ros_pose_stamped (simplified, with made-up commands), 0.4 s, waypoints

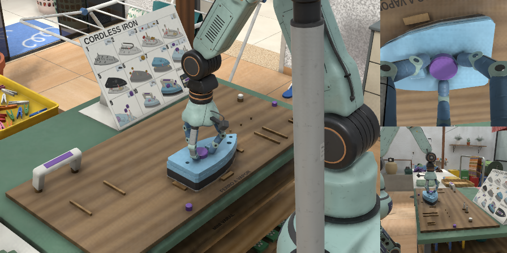R 358 4 89, 0 0 -100, 65 76 0, 43, tips 0 -30 147, 27 14 146, -25 15 146. Base. Camera -476 990 912, 57 -65 -50, -75 -66 0
pose: {position: {x: 0.3579, y: 0.0037, z: 0.0894}, orientation: {x: 0.349, y: 0.937, z: 0.001, w: 0.001}}
gripper: {position: 0.0435}
thumb: {thumb_x: 0.0000, thumb_y: -0.0299, thumb_z: 0.1466}
index: {index_x: 0.0265, index_y: 0.0144, index_z: 0.1462}
middle: {middle_x: -0.0252, middle_y: 0.0145, middle_z: 0.1459}
base: {forward: 0.0000, left: 0.0000, turn_left: 0.000}

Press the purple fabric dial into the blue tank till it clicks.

pose: {position: {x: 0.3580, y: 0.0038, z: 0.1018}, orientation: {x: 0.350, y: 0.937, z: 0.000, w: 0.002}}
gripper: {position: 0.0342}
thumb: {thumb_x: 0.0000, thumb_y: -0.0238, thumb_z: 0.1466}
index: {index_x: 0.0213, index_y: 0.0126, index_z: 0.1462}
middle: {middle_x: -0.0222, middle_y: 0.0125, middle_z: 0.1464}
